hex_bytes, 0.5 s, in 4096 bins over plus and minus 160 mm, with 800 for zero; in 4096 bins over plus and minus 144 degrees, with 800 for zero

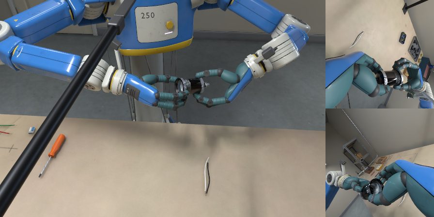R 39 473 556, 89 22 41, 40 8 -91, 44, tips 15 16 124, 21 74 126, 4 74 125. L 95 486 576, -99 -2 11, 7 -89 45, 38, tips 14 -19 124, 20 -71 125, 4 -73 126. Base. Camera 742, 0 70 71, 100 0 0

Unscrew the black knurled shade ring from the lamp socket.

8028047DE7FC7FA567B3580281D7F18037F47F37FD7F47FE7FD7EE8017548116EEC15800800800800800800800800800800800800
